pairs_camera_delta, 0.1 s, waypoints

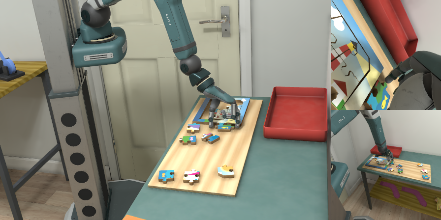R 205 49 1452, 3 99 13, 95 1 -31, 52, tips 15 1 125, 15 90 125, 7 44 74. Camera 699, -10 -90 -42

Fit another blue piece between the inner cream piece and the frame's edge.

position x=+0 y=+3 z=+1 rotation rx=-0.1 ry=+0.1 rz=+0.0 grip=-6 thumb thumb_x=+0 thumb_y=+2 thumb_z=-1 index index_x=+0 index_y=-7 index_z=+0 middle middle_x=+0 middle_y=+0 middle_z=-1
